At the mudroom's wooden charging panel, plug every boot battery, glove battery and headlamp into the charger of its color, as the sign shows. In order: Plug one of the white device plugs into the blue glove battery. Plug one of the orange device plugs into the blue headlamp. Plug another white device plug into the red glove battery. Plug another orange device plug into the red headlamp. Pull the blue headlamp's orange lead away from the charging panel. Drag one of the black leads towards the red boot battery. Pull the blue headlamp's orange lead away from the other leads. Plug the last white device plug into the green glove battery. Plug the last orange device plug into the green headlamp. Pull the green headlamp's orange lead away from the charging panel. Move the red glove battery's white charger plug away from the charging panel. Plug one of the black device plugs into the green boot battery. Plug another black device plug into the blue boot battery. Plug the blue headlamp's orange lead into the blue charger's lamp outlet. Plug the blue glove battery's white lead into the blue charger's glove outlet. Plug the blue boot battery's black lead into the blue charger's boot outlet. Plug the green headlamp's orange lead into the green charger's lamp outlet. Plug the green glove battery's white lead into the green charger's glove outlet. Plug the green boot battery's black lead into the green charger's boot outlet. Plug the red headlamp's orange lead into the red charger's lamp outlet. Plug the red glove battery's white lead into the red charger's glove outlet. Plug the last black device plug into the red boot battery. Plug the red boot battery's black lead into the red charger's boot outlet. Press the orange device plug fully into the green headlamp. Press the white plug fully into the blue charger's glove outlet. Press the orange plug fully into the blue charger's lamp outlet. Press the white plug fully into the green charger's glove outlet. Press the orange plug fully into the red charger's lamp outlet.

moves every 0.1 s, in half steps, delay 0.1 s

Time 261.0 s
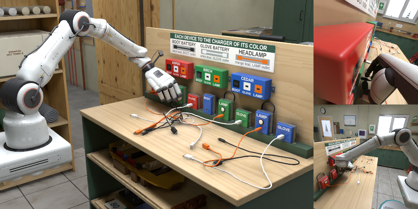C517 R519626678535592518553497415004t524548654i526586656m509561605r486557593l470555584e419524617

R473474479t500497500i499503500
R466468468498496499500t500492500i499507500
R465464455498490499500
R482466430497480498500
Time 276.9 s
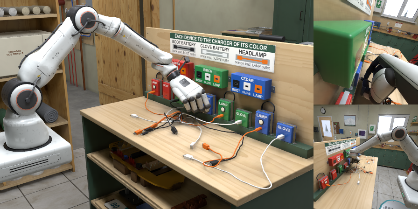C517 R549628636536592517550496413000t524554654i527579658m509564589r485561579l469559572e431521600

hold
R493498496
R490498490
R490500490500502500500t506522487i504478486
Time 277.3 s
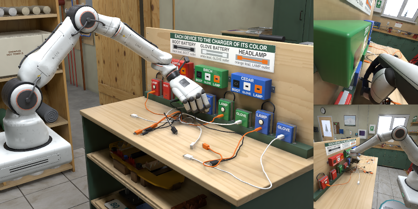C517 R548628636536592517550496413000t524554655i527579658m509564589r485561579l469559572e431520600

R496500495t505519490i503482489m500500498r500501499l500501499
R503500499t504514492i502486492m500501497r500502498l500501498
R504498501t504512494i502489494m500500499l500501499
R502496501r500500499l501500500
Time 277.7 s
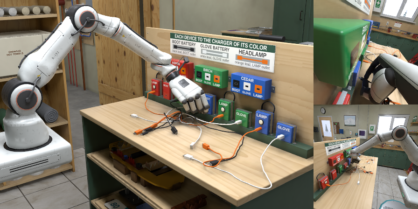C517 R548628636536592516549496413000t525554655i526579658m509565587r485562578l468560571e431520600

R497494501m500499502r500499501
R497494501
R497494501
hold
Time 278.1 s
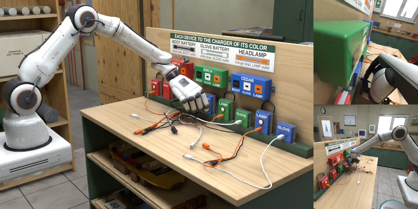C517 R548627636536592516549496413000t526553655i527579658m509564589r486561579l468560571e431520600

hold
R500500500
R501502498
R503502499500498500500
R503500499
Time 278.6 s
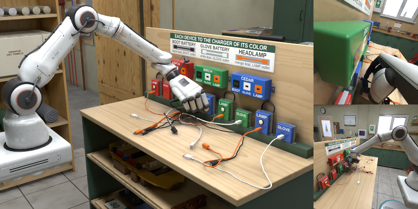C517 R548628636536592516549496413000t526553655i527579658m509564589r486561579l468560571e431521600

hold
Rt502514493i502486492l501499501
Rt503517491i503484490
Rt503519490i503482489
